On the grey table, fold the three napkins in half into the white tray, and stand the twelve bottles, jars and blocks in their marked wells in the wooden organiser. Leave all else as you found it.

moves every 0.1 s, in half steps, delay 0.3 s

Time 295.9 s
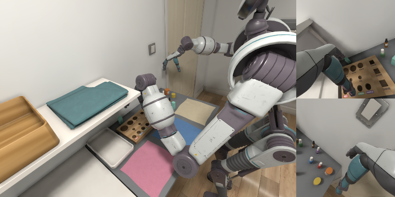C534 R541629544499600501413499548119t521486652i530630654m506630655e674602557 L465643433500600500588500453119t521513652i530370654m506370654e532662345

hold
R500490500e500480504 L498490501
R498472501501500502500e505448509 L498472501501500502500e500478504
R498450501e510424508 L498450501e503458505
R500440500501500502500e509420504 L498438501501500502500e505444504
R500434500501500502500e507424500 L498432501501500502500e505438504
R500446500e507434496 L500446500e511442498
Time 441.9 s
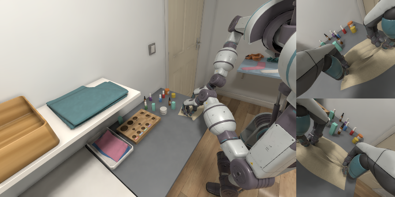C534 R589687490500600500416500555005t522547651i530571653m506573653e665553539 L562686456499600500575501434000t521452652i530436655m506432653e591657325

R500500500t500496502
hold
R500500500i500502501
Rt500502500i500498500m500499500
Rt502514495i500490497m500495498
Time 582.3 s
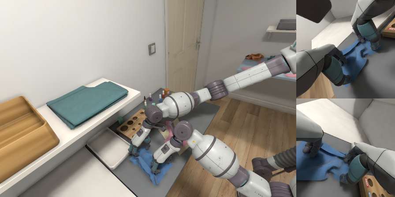C534 R472686380500600500414500449050t521522653i529593655m506593654e597628441 L502686355500600500586500551049t521477653i530407654m506407654e611668300

Ri501501500
hold
Ri501502500 Lt500501501
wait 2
R500504500498500501500 L500508500499500498500
R500504500497500502500 L500506500t500502500
R500504500498500504500
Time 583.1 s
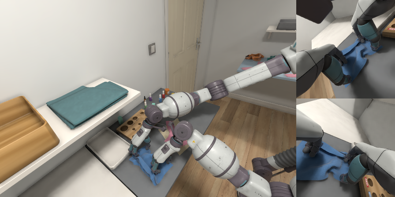C534 R472686380500600500414500449050t521522653i530593655m506593654e597628441 L502686355500600500586500551049t521476653i530407654m506407654e611668300

R500504500
hold
Rt501500500i500499500
Lt500502500
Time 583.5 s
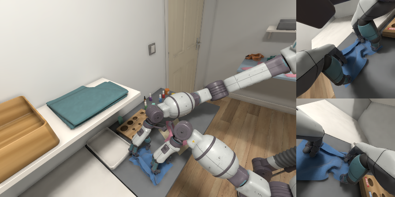C534 R472686380497600499414497449051t521522653i530594655m506593654e598629442 L502686355500600500586500551050t521477653i530407654m506407654e611668301

hold
Ri499499500
Rt501503500i500497500m500497500 Lt500498500i500503500m500503500
Rt501507499i500495499 Lt500493499i500504500m500502500
Rt502522496i500486497m500493498 Lt502478496i500513498m500507499
Rt504535491i499479495m500489497 Lt503465491i499523495m500511497
R497504499t503534490i499479495m500488497 L500504500t503467489i499525493m500513496
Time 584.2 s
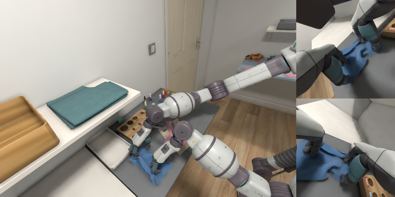C534 R472686380498600499414497449047t521523653i530591654m506591654e598629442 L502686355500600500586500551047t521475653i530407655m506408654e611668300

Ri500485496m500490498 L500502500t502480493i500517495m500511497
R500502500t500505499i500493499m500494500 L500502500t500495499i500506499m500506500
Rt500500501i500495500 L500504500t500501502i500503501m500501502
R500506500t499495503i500498501m500500502 L500506500t499506503i500501501
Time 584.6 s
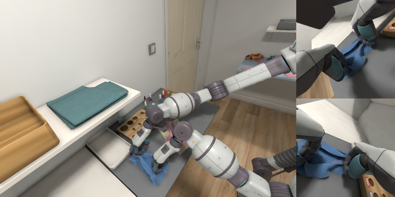C534 R472686380498600499414497449000t524554646i529573651m506578651e598629441 L501687355500600500586500551000t524445646i529427651m506422651e611669300

R500506500t499493504i500500501 Lt499508504i500499501m500500501
Rt499492504m500500502 Lt499508503i500498501m500500501
Ri500502501 Lt499506503i500497502
Rt499494502i500503501m500501501 Lt499506502m500499501
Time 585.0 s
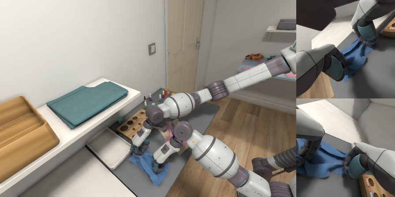C534 R472687380497600499414497449003t523550649i529571652m506576653e598629441 L501687355500600500586500551004t523450649i529428652m506423652e611668301

Rt499490502i500506501m500504500 Lt499509502i500494502m500497501
Rt499486503i501509502m500507501 Lt499513502i500490502m500495501
Rt499485503i501509502m500507501 Lt499513502i500489502m500494501
Rt499485503i500508501 L500506500t499513502i500489502m500495501
R499508503t499485502i500506500 Lt499511502i501490502m500496501
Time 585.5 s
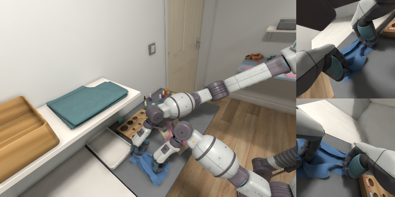C534 R472686380497600498414497449009t522547651i529575653m506577654e598629441 L502687355500600500586500551010t522455651i529427653m506422653e611668301

Rt499485502i500505500 Lt499510502i501491502
R502508503t499485502i500501500 Li501492501m500499500
R502508503t499497501i500496500m500497500 L500506500t500500501i500500501m500504500
Rt500501501 L500506500t501493499i500504499m500503499
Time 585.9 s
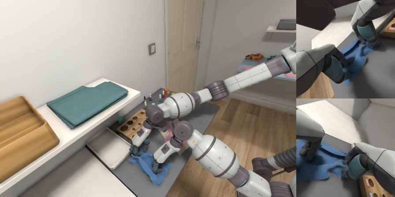C534 R472686380497600498414497449025t522538652i530584654m506583655e598629441 L502687355500600500586500551027t521465653i530419654m506416654e611668301

R500506504i500495500 Lt502479494i499514496m500506497
Rt501511497i500493498m500496498 Lt503467488i499523492m500510496
Rt502523493i500485496m500491497 Lt502478492i499514496m500507498
Rt502527491i500484495m500490497 Lt500495498i500504499m500502500
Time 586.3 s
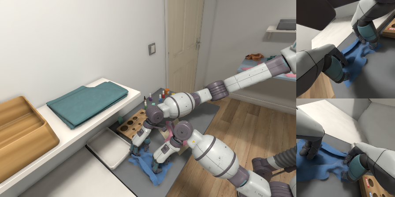C534 R472686380498600499414497449025t522536653i530582654m506580655e598629441 L502686355500600500586500551024t522463653i530419654m506419654e611669301

Rt501515495i500491497m500494498 L500502500t500498500i500502500m500499501
R502500499t500504499i499497499m500498500 L500504500t500502502i500500501m500498502
R502502499t499499501i499499500m500501501 L500506500t499504502i500499501
R500504500t499496502i500500501m500502502 Lt499505502i500498501
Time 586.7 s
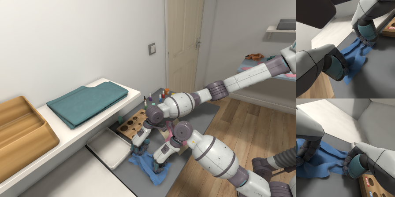C534 R472687380498600499414497449000t523553648i530571652m506571652e598629441 L501687355500600500586500551000t523448649i529429652m506426652e611669301

R498506501t499494503i500501501 Lt499505502i500497502
Rt499494502 Lt499506502m500498501
R500506500t500495502i500503501m500500501 Lt499506502i500496502
R500508500t500494502 Lm500499501
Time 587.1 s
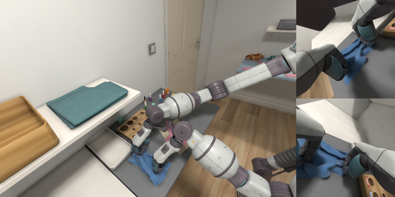C534 R472686380497600499414497449002t522550650i530571653m506572653e598629441 L501687355500600500586500551003t522451651i529430653m506425653e611668301

Lt500505502
Rt499493502i500502501m500502501 L500506500t500507502i501495502
Rt499491502i500503501m500504500 Lt499508502i501495502m500499501
R501506502m500505500 Li500495501
Rt499490503i500504502m500504501 Lt499508502i500495501
Rt500490503 Lt499508502i500494501
Rt500490503i501503501 Lt499509502
